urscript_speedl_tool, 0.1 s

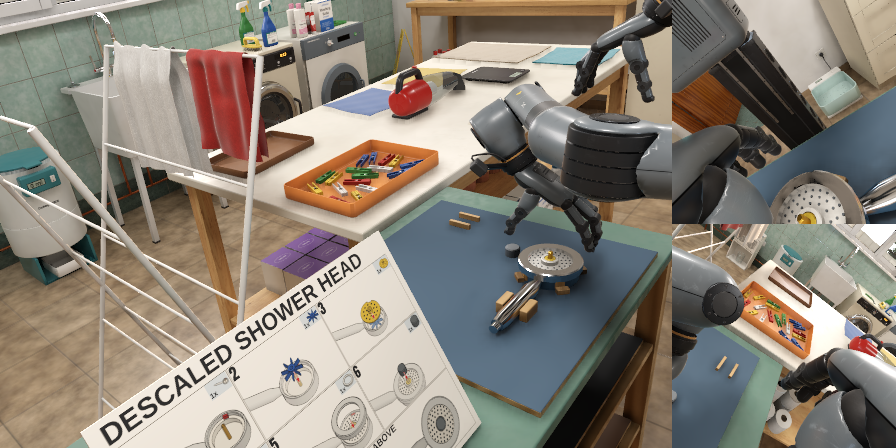R 444 319 1000, 0 100 0, -65 0 76, 96, tips 17 -13 122, 29 106 123, 6 107 125, -18 107 121. L 313 541 901, 0 100 0, -83 1 55, 96, tips 17 23 117, 30 -117 117, 6 -118 118, -19 -118 115. Base. Camera 633, -6 46 89, 99 13 0

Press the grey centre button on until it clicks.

speedl(in_tool([0.000, 0.000, 0.000, 0.00, 0.00, 0.00]), a=5) # right
rq_move(0) # right
set_thumb([0.000, 0.000, 0.000]) # right
set_index([0.000, 0.000, 0.000]) # right
set_middle([0.000, 0.000, 0.000]) # right
set_ring([0.000, 0.000, 0.000]) # right
speedl(in_tool([-0.042, 0.074, -0.005, 0.00, 0.00, -0.86]), a=5) # left
rq_move(0) # left
set_thumb([0.000, -0.046, 0.021]) # left
set_index([-0.005, 0.056, 0.027]) # left
set_middle([0.000, 0.052, 0.022]) # left
set_ring([0.005, 0.048, 0.022]) # left
set_base([0.000, 0.000, 0.00])
